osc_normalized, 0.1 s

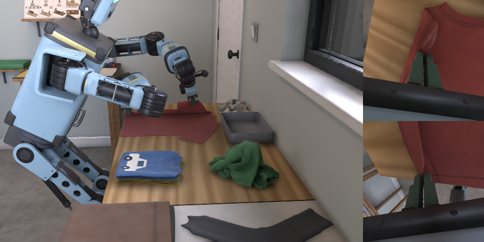R 262 75 35, 0 54 -84, -2 -84 -54, 4. L 571 34 92, 23 46 -86, 12 -89 -44, 4. Base. Camera 415 -1544 602, 6 93 -36, 100 -6 0

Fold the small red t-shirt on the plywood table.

[-0.001, -0.016, -0.005, 0.037, -0.004, 0.000, 0.90, -0.001, -0.052, -0.038, 0.030, -0.007, 0.007, 0.89, 0.000, 0.000, 0.000]
